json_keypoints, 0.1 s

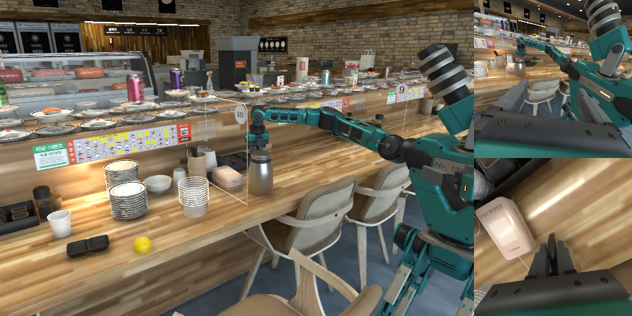R 249 -753 855, -5 -13 -99, -93 37 0, 20. L 340 54 1050, -50 -86 -9, -86 51 -2, 94. Camera 1142 335 1325, -56 -77 -32, -81 59 -1
{"right": {"points": [254.8, -737.3, 973.8, 267.0, -760.2, 855.0, 230.1, -745.6, 855.0]}, "left": {"points": [400.8, 157.3, 1061.3, 291.3, 83.1, 1048.7, 389.5, 25.3, 1051.5]}}

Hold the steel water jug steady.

{"right": {"points": [254.7, -737.2, 973.6, 257.8, -756.5, 854.8, 239.2, -749.1, 854.8]}, "left": {"points": [400.8, 157.0, 1061.7, 291.4, 82.7, 1049.0, 389.6, 25.0, 1051.8]}}
